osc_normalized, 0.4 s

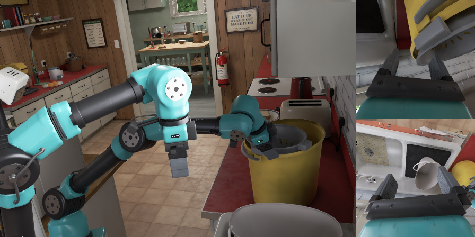R 488 -299 455, 0 0 -100, 9 100 0, 94. L 829 -9 298, 52 13 -85, 31 89 33, 70. Camera 450 -1004 824, 6 94 -35, 99 -11 -12

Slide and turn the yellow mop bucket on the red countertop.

[0.000, 0.000, 0.000, 0.000, 0.000, 0.000, -1.00, 0.105, 0.027, -0.170, 0.000, 0.000, 0.000, -0.49]
